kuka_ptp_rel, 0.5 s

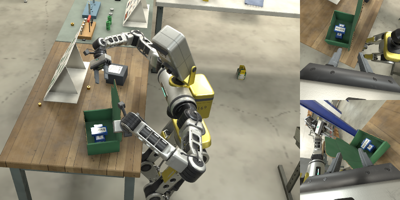R joints 92 72 -76 111 -35 60 -11, 401 -151 1112, 6 90 -43, 70 -35 -63, 52. L joints 112 76 -84 115 -47 83 -43, 346 208 1105, 2 -62 -78, -100 0 -2, 50. Torso joints 368. Base. Camera 547 1280 2199, -21 -73 -65, -97 22 7

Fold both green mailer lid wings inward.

R: PTP_REL {A1 -10.71, A2 5.90, A3 9.55, A4 9.71, A5 10.57, A6 -5.67, A7 -47.21}
R: GRIP(39.0)
